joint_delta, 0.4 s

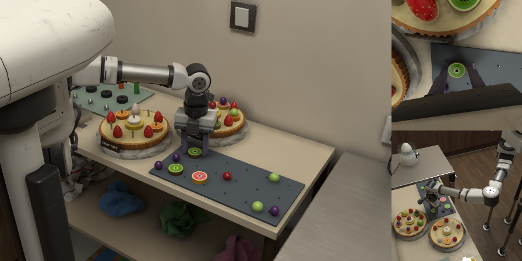R joints -50 90 98 97 91 82 113, 765 14 28, 0 0 -100, 34 -94 0, 48. Torso joints 680. Base. Camera -147 -550 729, 73 45 -51, 54 -84 3

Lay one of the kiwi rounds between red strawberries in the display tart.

R501498502500502498499480 B500500500
